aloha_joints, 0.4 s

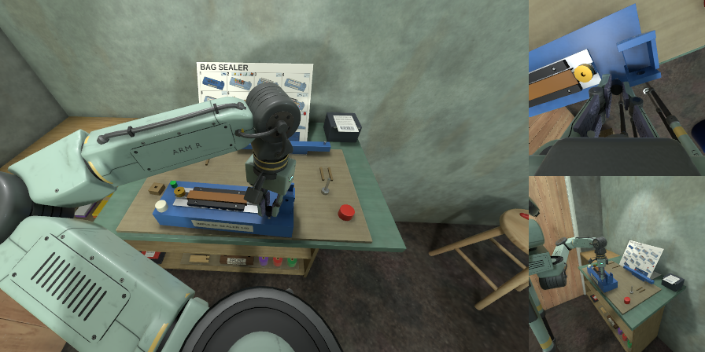R joints -68 103 65 137 -118 -96 -46, 515 -25 116, 0 -1 -100, -47 -88 1, 17. Torso joints 610. Base. Camera 236 -3 520, 69 -2 -73, -4 -100 0
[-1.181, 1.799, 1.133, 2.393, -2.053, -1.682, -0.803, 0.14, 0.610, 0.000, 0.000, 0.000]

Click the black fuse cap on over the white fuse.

[-1.181, 1.790, 1.151, 2.403, -2.034, -1.674, -0.806, 0.06, 0.610, 0.000, 0.000, 0.000]
